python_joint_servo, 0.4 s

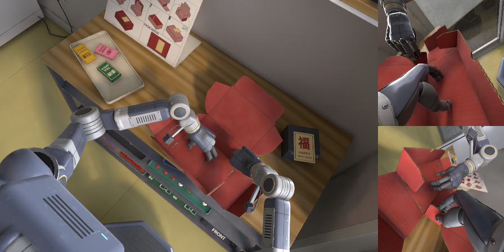R joints 46 66 -79 83 91 -58 -78, 564 -117 888, 47 7 -88, -10 99 3, 0, tips 16 39 125, 26 52 126, 6 51 124, -10 43 56, -22 41 51. L joints 26 57 -67 74 77 -73 -46, 513 25 836, 0 0 -100, -13 99 0, 61, tips 17 -7 124, 25 -84 125, 7 -82 124, -10 -41 65, -21 -40 58. Torso joints 531. Base. Camera 121 -151 1889, 38 23 -89, 65 -76 8
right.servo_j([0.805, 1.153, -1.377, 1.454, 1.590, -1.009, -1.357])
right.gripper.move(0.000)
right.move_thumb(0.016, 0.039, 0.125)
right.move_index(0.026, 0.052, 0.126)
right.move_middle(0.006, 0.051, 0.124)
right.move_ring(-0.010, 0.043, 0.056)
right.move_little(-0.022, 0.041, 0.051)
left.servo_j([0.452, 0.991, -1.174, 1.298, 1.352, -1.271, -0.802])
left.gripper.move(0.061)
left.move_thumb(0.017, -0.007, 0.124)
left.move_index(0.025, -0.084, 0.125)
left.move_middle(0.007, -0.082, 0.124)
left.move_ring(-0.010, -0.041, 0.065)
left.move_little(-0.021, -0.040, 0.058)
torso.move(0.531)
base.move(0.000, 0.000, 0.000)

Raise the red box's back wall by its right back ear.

right.servo_j([0.921, 1.071, -1.463, 1.604, 1.457, -0.869, -1.398])
right.move_thumb(0.018, 0.067, 0.113)
right.move_index(0.020, 0.037, 0.119)
right.move_middle(0.006, 0.046, 0.121)
right.move_ring(-0.010, 0.042, 0.056)
right.move_little(-0.021, 0.041, 0.051)
left.servo_j([0.447, 0.971, -1.193, 1.267, 1.331, -1.254, -0.826])
left.gripper.move(0.047)
left.move_thumb(0.015, -0.013, 0.124)
left.move_index(0.024, -0.083, 0.126)
left.move_middle(0.007, -0.083, 0.125)
left.move_ring(-0.010, -0.041, 0.063)
left.move_little(-0.021, -0.039, 0.058)
torso.move(0.529)
